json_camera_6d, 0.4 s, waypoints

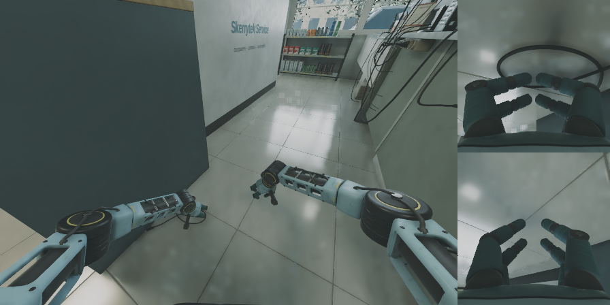R 154 194 753, -8 55 83, -97 15 -20, 23, tips 19 -20 131, 19 19 131, -19 19 131, -19 -19 131. L -166 307 803, 5 53 85, -99 -8 11, 4, tips 19 10 109, 19 -10 109, -19 -10 109, -19 10 109. Base. Camera 739, 0 -80 -60
{"right": {"position": [0.154, 0.194, 0.753], "rotation": [0.230, 0.820, -0.524, -0.970, 0.148, -0.195], "gripper": 0.023, "thumb": [0.019, -0.020, 0.131], "index": [0.019, 0.019, 0.131], "middle": [-0.019, 0.019, 0.131], "ring": [-0.019, -0.019, 0.131]}, "left": {"position": [-0.166, 0.307, 0.803], "rotation": [-0.123, 0.843, -0.524, -0.991, -0.078, 0.106], "gripper": 0.004, "thumb": [0.019, 0.010, 0.109], "index": [0.019, -0.010, 0.109], "middle": [-0.019, -0.010, 0.109], "ring": [-0.019, 0.010, 0.109]}, "base": [0.000, 0.000, 0.000]}

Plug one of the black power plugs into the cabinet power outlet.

{"right": {"position": [0.154, 0.193, 0.754], "rotation": [0.231, 0.820, -0.525, -0.970, 0.148, -0.195], "gripper": 0.023, "thumb": [0.019, -0.020, 0.131], "index": [0.019, 0.020, 0.131], "middle": [-0.019, 0.019, 0.131], "ring": [-0.019, -0.020, 0.131]}, "left": {"position": [-0.166, 0.310, 0.805], "rotation": [-0.123, 0.843, -0.524, -0.991, -0.078, 0.106], "gripper": 0.004, "thumb": [0.019, 0.010, 0.109], "index": [0.019, -0.011, 0.109], "middle": [-0.019, -0.011, 0.109], "ring": [-0.019, 0.012, 0.109]}, "base": [0.000, 0.000, 0.000]}
